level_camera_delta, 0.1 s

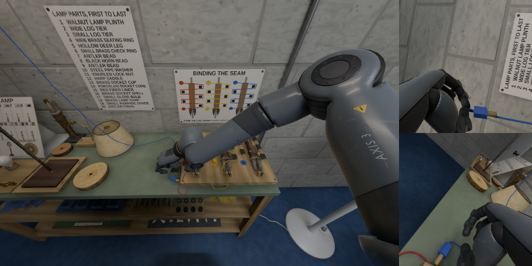R -129 498 335, -1 100 6, -100 -1 8, 4, tips 17 32 107, 25 60 109, 6 44 75, -13 40 66. L -545 -123 446, -52 49 70, -39 59 -71, 0, tips 17 -39 108, 24 -49 109, 6 -44 69, -13 -41 61. Base. Head 0 40. Camera 1277, 0 64 77, 100 0 0

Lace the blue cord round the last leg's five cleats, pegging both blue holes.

R497503496499483499499t500500500i500500500m500500500r500500500 L500500500t501498499i500502498m500500500r500500501 B500500500
